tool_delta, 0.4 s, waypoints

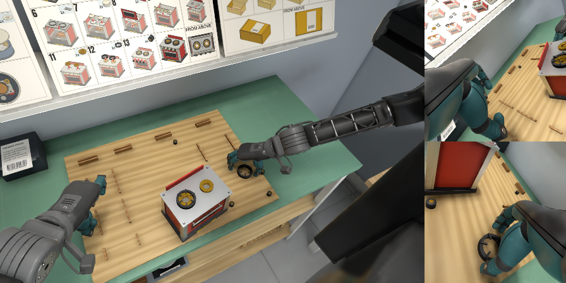R 173 774 491, -2 100 1, -95 -3 30, 69, tips 15 5 125, 24 89 126, 7 89 126, -10 40 66. L -199 587 256, 3 96 26, -11 26 -96, 32, tips 15 -14 108, 15 -79 109, 6 -43 74, -10 -40 66. Base. Camera 798, 7 79 61, 100 -9 0

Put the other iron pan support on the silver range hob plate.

R500499501500500500488t500504500i500493500m500491500r500500499 L500500500500500500501t500500500i500500500m500500499r500500500 B500500500
